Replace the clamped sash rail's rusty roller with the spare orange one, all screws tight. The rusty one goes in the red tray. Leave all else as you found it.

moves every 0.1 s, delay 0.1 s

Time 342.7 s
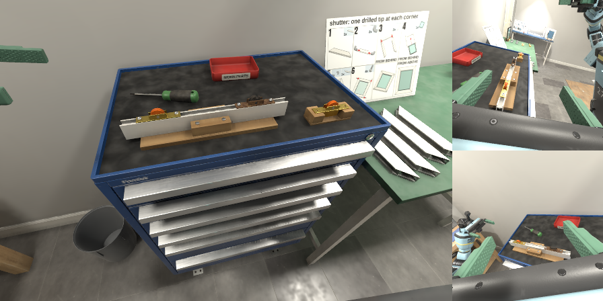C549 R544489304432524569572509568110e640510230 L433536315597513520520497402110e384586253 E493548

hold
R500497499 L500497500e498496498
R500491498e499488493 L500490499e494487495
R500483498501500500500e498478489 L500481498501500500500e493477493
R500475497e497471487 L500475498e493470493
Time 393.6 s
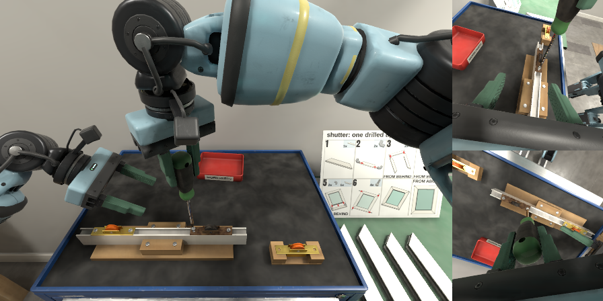C539 R483566311499600500414500450033e559523300 L461588318583556500500500400070e373586261 E500538

R501501500500560500500
R500500500500560500500
R500500500500559500500e499485494
R500500500500558499500
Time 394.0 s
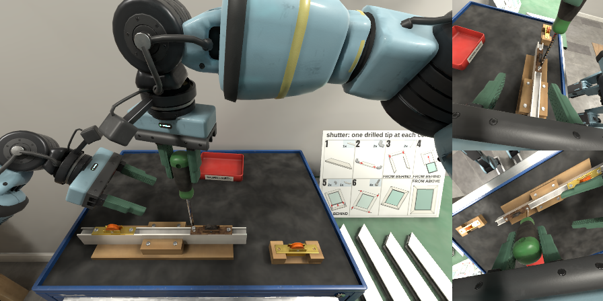C539 R483566311499600500407499536033e559519298 L461589318583556500500500400070e373586261 E500538

R500499500500559499500
R500499500501559500500
R500500500501559500500e498484491
R500500500500559500500
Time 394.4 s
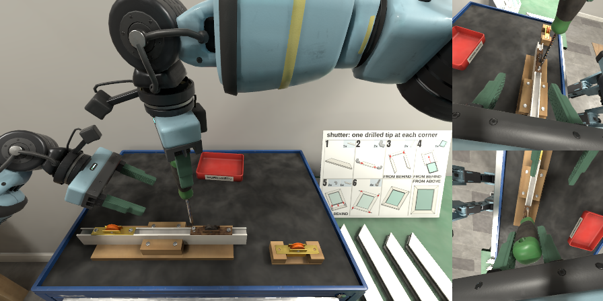C539 R483566311500600500469500595033e558512295 L461588318583556500500500400070e373586261 E500538

R500499500500559500500
R501500500500559500500e497483489
R500500500500559499500
R500500500500560499500
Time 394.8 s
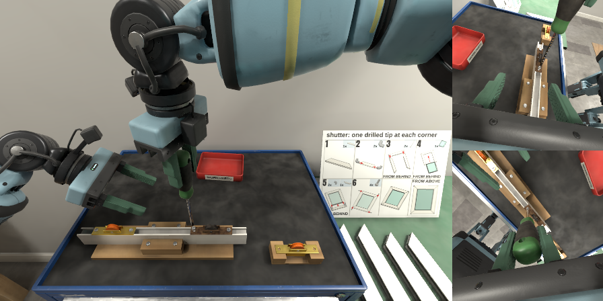C539 R483566311500600500555500583033e557505291 L461589318583556500500500400070e373586261 E500538

R500500500501559499500
R500499500501559500500e493482485
R500499500500559500500
R500499500500559499500
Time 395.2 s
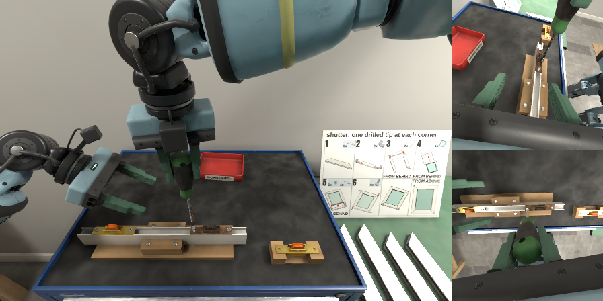C539 R483566311500600500600500508033e554498285 L461589318583556500500500400070e373586261 E500538

R500501500500560499500
R500500500501554500500e489484481
R500499500500534500500
hold
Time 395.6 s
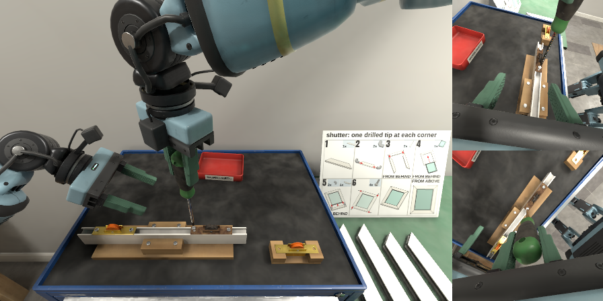C539 R483566311500600500570500429033e550492278 L461589318583556500500500400070e373586261 E500538

hold
R501500501500500500500
hold
hold
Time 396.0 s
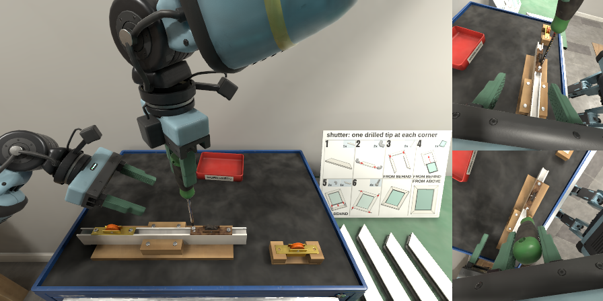C539 R483566311500600499562499422033e549491277 L461588318583556500500500400070e373586261 E500538

R500502500
R500505500e503505506
R500508500e504507508
R500509500500496500500e504507508
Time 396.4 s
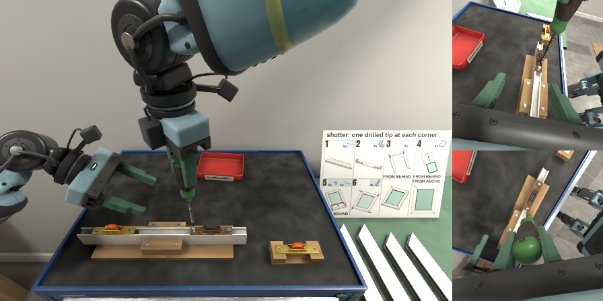C539 R483567311500600499562500422033e549491278 L461588318583556500500500400070e373586261 E500538

R500505499500476500500e507510512
R500503500500454500500e509514516
R501503500499445500500
R501503501499443500500
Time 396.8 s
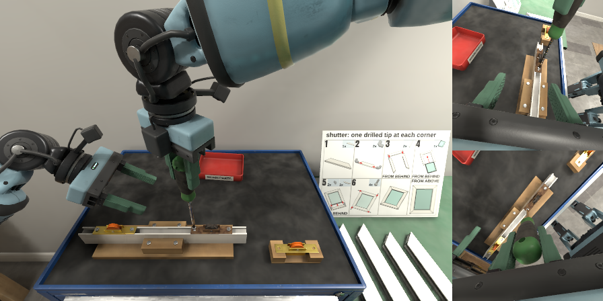C539 R483569312500600500586500448033e552496284 L461589319583556500500501400070e373586262 E500538

R501503500499442500500
R501503500500442500500
R501503500500441500500e506517513
R501503501499442500500
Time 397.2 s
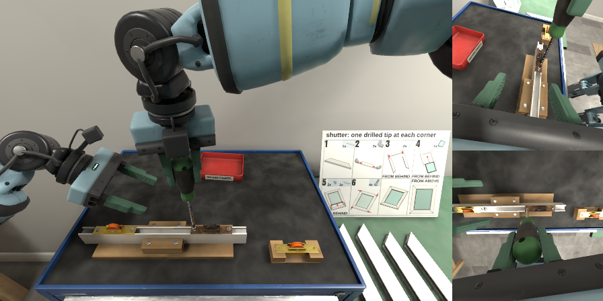C539 R483569312500600500595500532033e556504290 L461589319583556500500500400070e373586262 E500538

R500503501499442500500e505515510
R500503500500442500500
R500503500500443500500
R500503500500442500500
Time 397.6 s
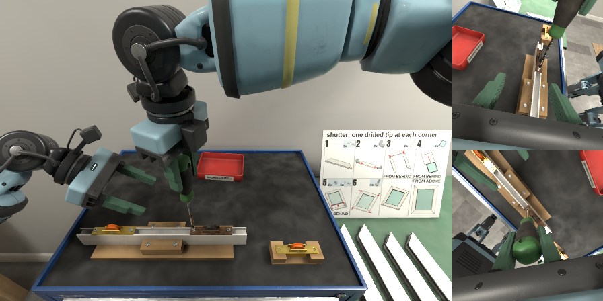C539 R483568311500600500537500593033e558509293 L461588318583556500500500400070e373586261 E500538

R501503501499442501500
R501503501499442501500e503513507
R500503501500444500500e501506503
R499503500500446500500
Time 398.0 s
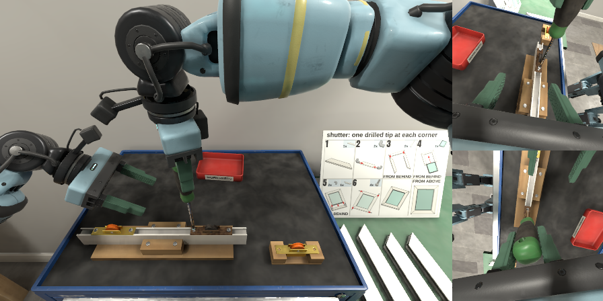C539 R483568311500600500453500589033e559516297 L461588318583556500500500400070e372586261 E500538

R500503500500446500500
R500503501500443501500e501512505
R500503501499442501500
R499503500500442500500
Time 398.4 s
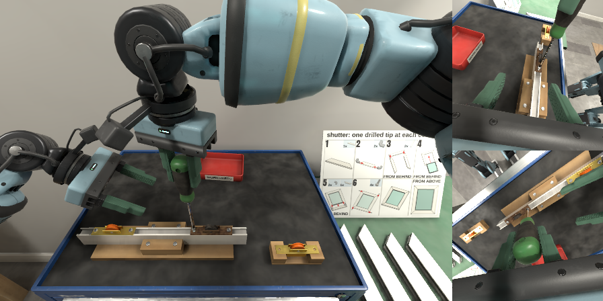C539 R483568311500600500403500525033e559520299 L461588318583556500500500400070e373586261 E500538

R499503500500442500500
R500503500500443500500
R500500500500461500500
R500495500500486500500
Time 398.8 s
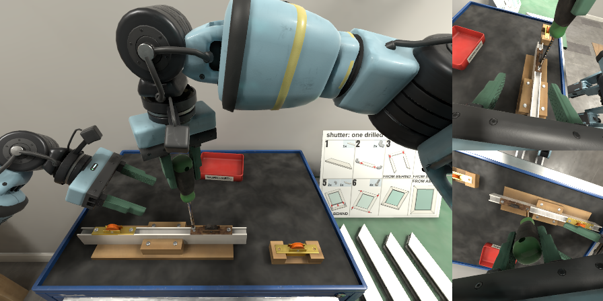C539 R483568311500600500418500443033e559526301 L461589318583556500500500400070e373586261 E500538

R500490500500516500500e500489496
R501488500500542500500e502483494
R503490500500554500500e504483494
R505493500500556500500e505484494
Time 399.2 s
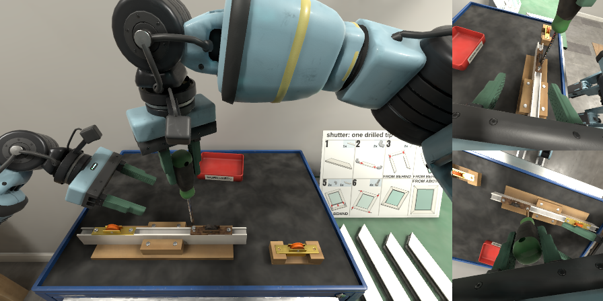C539 R484565311500600500409500458033e559522299 L461588318583556500500500400070e373586261 E500538

R506494500500556500500
R507494500500556500500
R508496500500557500500
R508496500500556500500
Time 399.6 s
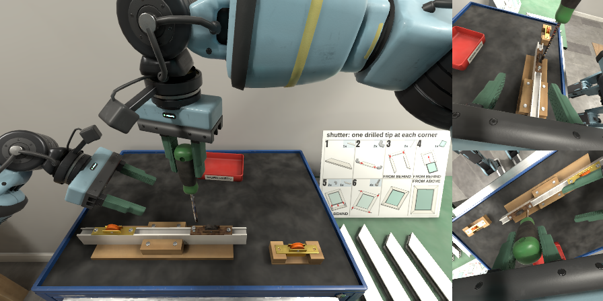C539 R486562311500600500409500541033e561516297 L461588318583556500500500400070e373586261 E500538

R509497500500554500500e506482491
R509498500500551499500e507486492
R510498500500551499500e508490494
R510499500500554500500
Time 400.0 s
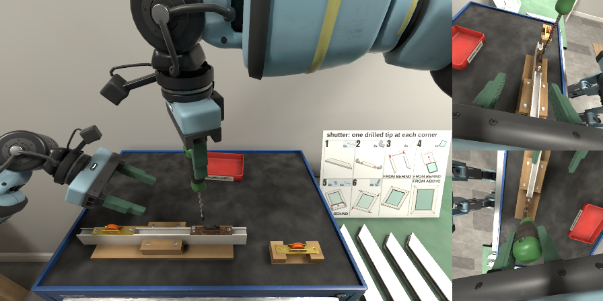C539 R490561311500600500468500595033e565509294 L461588318583556500500500400070e373586261 E500538

R511501501501556500500
R511500500501556499500
R511502499500556499500
R510503500500557500500e506483487
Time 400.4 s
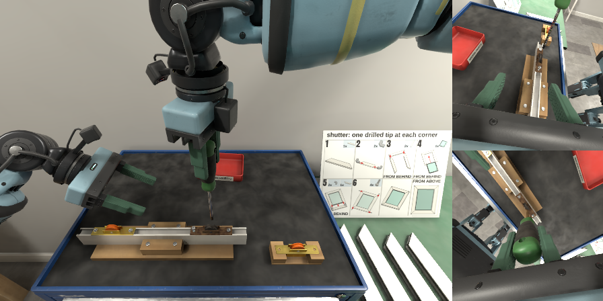C539 R494561311500600500549500587033e568504290 L461588318583556500500500400070e372586261 E500538

R510503501500557500500e504482486
R510504500500557499500e502482487
R509505500500556499500e499484486
R508506500501556499500
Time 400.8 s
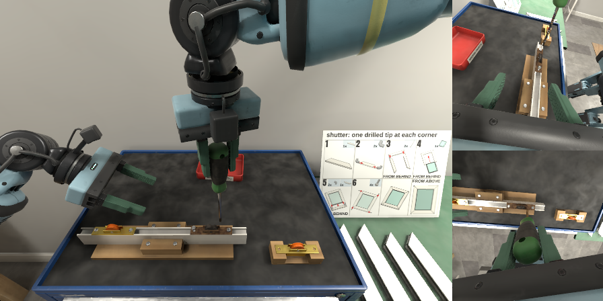C539 R499563311500600499598500519033e570497284 L461588318583556500500500400070e373586261 E500538

R507506500501557499500
R506506500500557500500
R504506500500556500500
R503507500500556499500e484485483
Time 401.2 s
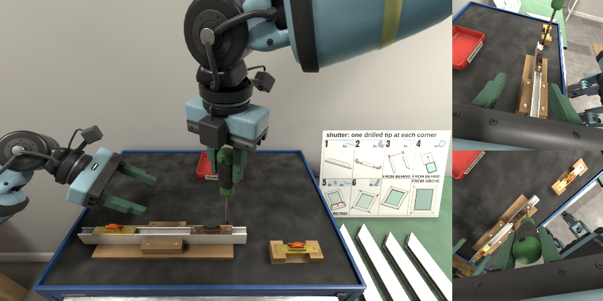C539 R502566311500600499579500438033e568490278 L461589319583556500500500400070e373586261 E500538

R501505500500544499500e485487484
R500502500501521500500
hold
R501500500500500500500
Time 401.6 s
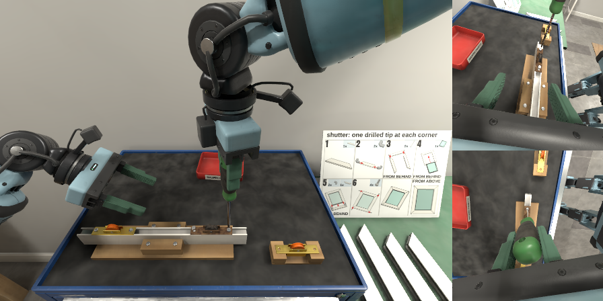C539 R503567311500600500529500404033e563485272 L461589318583556500500500400070e373586261 E500538

hold
R500498499499500500500
R501495498e506503504
R502495498499500500500
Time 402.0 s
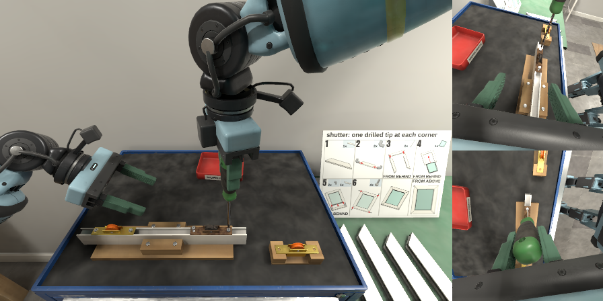C539 R503567311500600499528499404033e563485272 L461588318583556500500500400070e373586261 E500538

R501497499499500501500
R500499500
hold
hold
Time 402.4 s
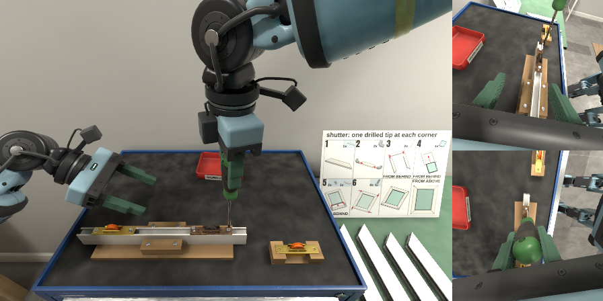C539 R503566310499600498528499404033e566486273 L461589318583556500500500400070e373586261 E500538

R500504501
R499509502501500499500e500506507
R499512502e501508510
R500511501500496500500e505510511
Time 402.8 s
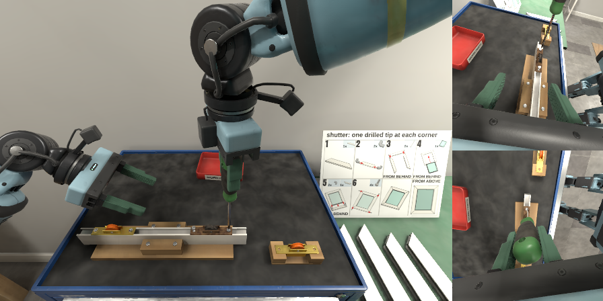C539 R503569311500600499528499404033e566487274 L461589318583556500500500400070e373586261 E500538

R500505500500475501500e513518519
R500503499499453500500e518525524
R501503500499443500500
R501503500499442500500
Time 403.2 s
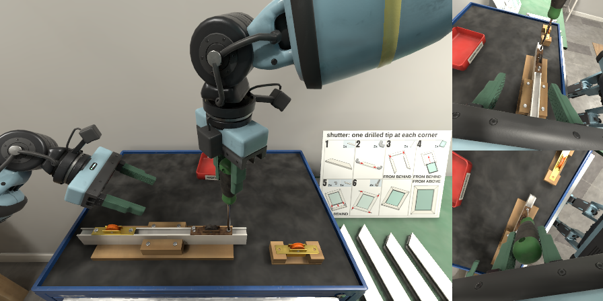C539 R503570311500600499569500428033e570493281 L461588318583556500500500400070e372586261 E500538

R501503499499441500500
R501503500499441500500e506518513
R501502500499442500500
R501502500500442500500
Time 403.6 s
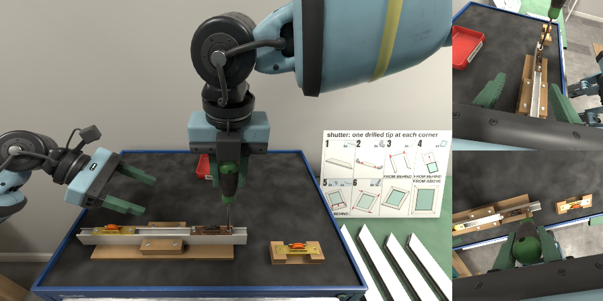C539 R503570311500600500600500507033e575502288 L461588318583556500500500400070e373586261 E500538

R501502500499440500500
R501502500500440499500e504517510
R501502500500441499500
R501502501500441500500e503514507
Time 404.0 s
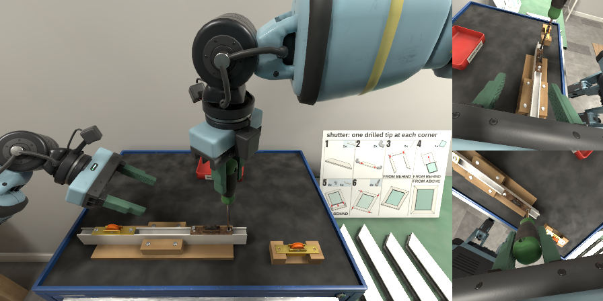C539 R503570311500600501557499582033e577510293 L461589318583556500500500400070e373586261 E500538

R502502501500441500500
R501502501500442500500
R501502501500445499500
R500502501501448500500e500506503
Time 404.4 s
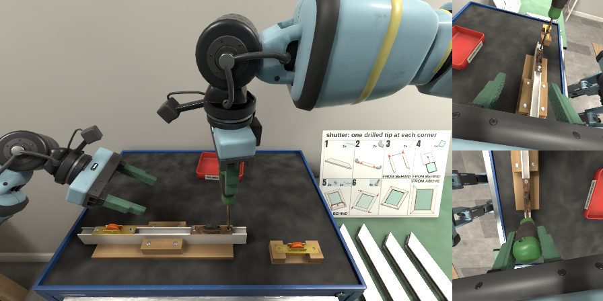C539 R503570311499600500473499596033e579517296 L461589318583556500500500400070e373586261 E500538

R501502501501447500500
R500502501501444500500
R500502502501442500500e501512505
R500502502500441501500
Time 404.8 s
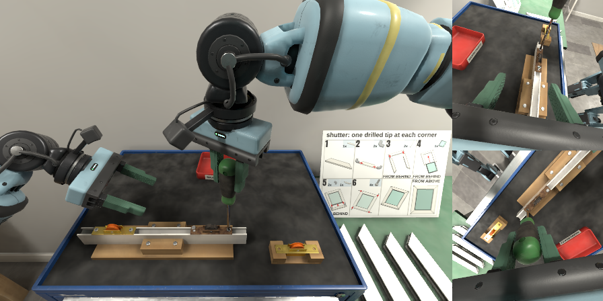C539 R503570311499600500411499545033e579521298 L461588318583556500500500400070e373586261 E500538

R500502502500442501500
R499501501501442501500e500512504
R499501501501441501500
R499501500500442501500
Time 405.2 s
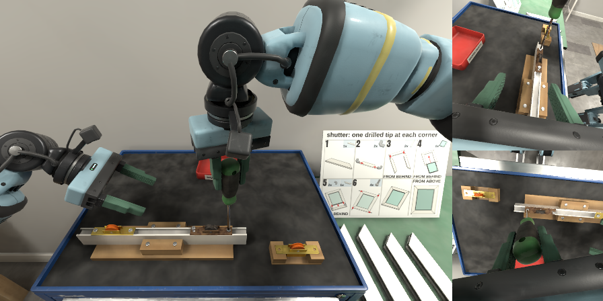C539 R503570311499600499409499460033e579526300 L461588318583556500500500400070e372586261 E500538

R499498501500459501500
R499494500
R499491500501514501500e501490497
R500492500501541500500e502484495
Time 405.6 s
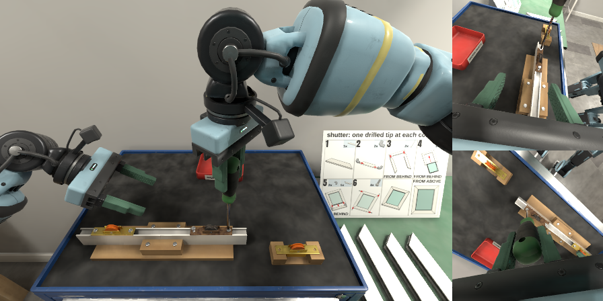C539 R503568311499600499435499424033e578530301 L461588318583556500500500400070e373586261 E500538

R500496500500556500500e501486495
R500499500500559500500e501486495
R500500500500559500500
R500500500500559500500
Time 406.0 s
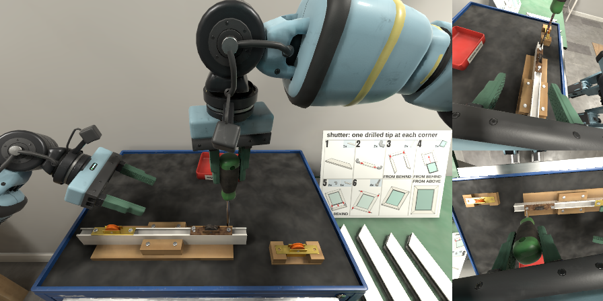C539 R503567311499600500400499496033e579523298 L461588318583556500500500400070e372586261 E500538

R500498500500559500500e500484493
R501500500500559500500
R500500500500556500500
R500501500500553500500
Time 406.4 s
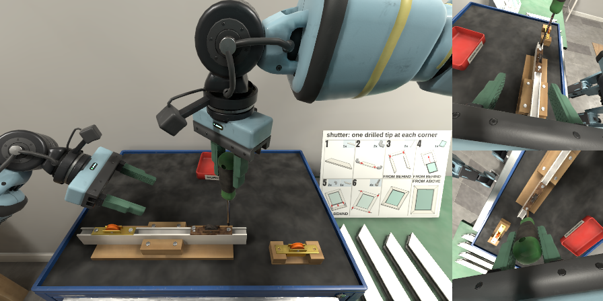C539 R503567311499600501434499575033e579517296 L461588318583556500500500400070e373586261 E500538

R500499501500554499500
R500499500500556499500
R500500500501558500500
R501500500501558500500
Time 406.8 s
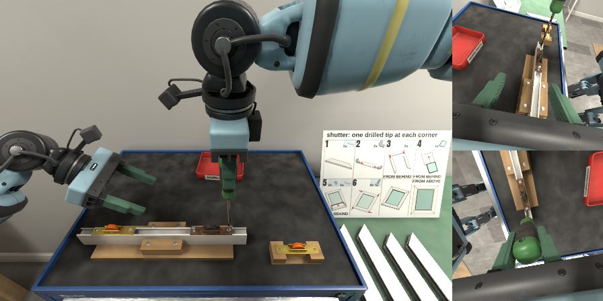C539 R503567311501600501512499599033e578512294 L461588318583556500500500400070e373586261 E500538

R501500499500559500500
R500500500500559500500e495483490
R500499500500559499500
R500499500500559499500
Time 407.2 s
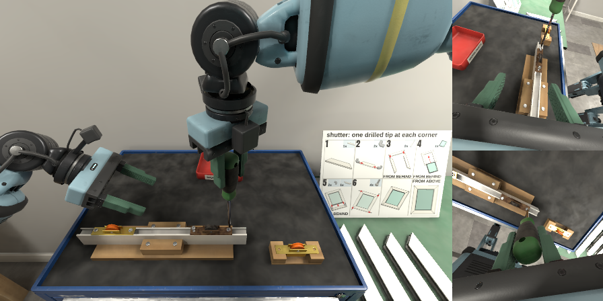C539 R503567311501600500585499552033e576506290 L461588318583556500500500400070e372586261 E500538

R500500500500559499500e493482488
R500500500501559500500
R500499500501558500500
R500499499500559499500
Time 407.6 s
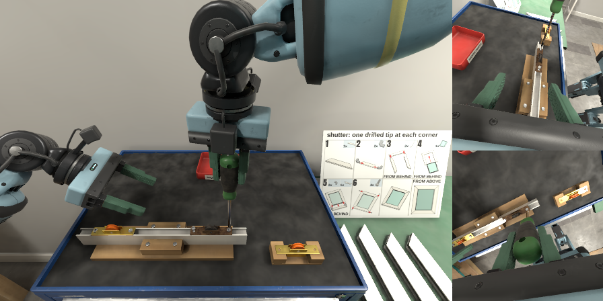C539 R503567311500600500594499466033e573498284 L461588318583556500500500400070e373586261 E500538

R500500500500548499500
R500500500500525500500
R500500500
hold
